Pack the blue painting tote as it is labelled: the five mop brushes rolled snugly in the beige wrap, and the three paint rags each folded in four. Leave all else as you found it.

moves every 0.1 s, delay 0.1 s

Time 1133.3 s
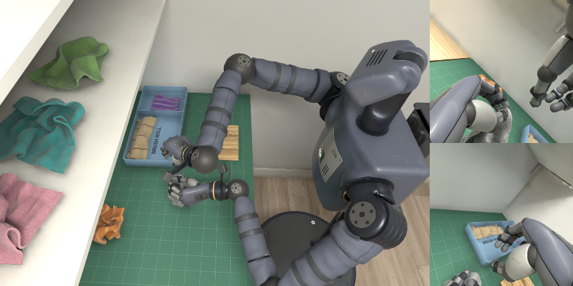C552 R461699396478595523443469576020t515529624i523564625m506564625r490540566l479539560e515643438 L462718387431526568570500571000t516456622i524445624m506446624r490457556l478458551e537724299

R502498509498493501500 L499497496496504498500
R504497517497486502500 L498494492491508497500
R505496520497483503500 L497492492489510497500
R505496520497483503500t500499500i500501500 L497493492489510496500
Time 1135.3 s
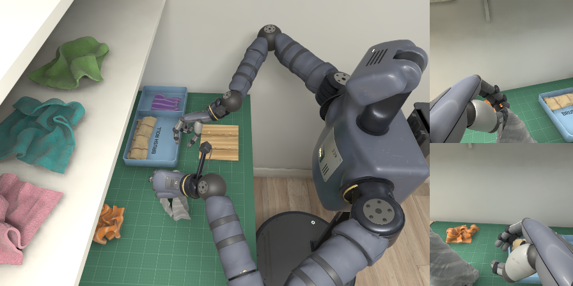C552 R469708420465576446407479531023t515528624i523566625m506566625r490540566l479539560e548658505 L458693374477582553597524504000t516456622i524445624m506446624r490457556l478458551e524678276

R504510501484500500500 L499482499491511505500
R504510500484500500500 L499482499491512505500
R503510498484501500500 L499482500492512505500
R503510497484501500500 L500482501492511505500
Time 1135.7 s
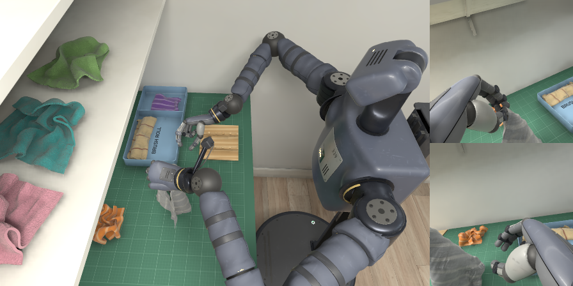C552 R471712420465562430407487535023t515528624i523566625m506566625r490540566l479539560e554667509 L457685374479587545594530484000t516456622i524445624m506446624r490457556l478458551e523671276

R504511496484501500500 L499482500492511504500
R504510496484501500500 L500481500492511504500
R504510497484501500500 L500481500492511505500e499483501
R503510497485501500500e512529500 L500483501492511505500
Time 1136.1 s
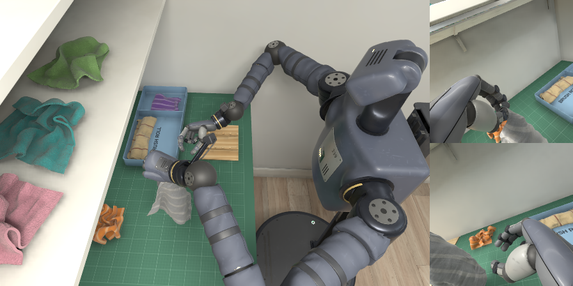C552 R472716418464543417408496538023t515528624i523566625m506566625r490540566l479539560e558678510 L457677374480590538588533465000t516456622i524445624m506446624r490457556l478458551e522665276

R502506498491500500500e509522499 L500490500495507503500
R501502499497500500500 L500497500
hold
hold
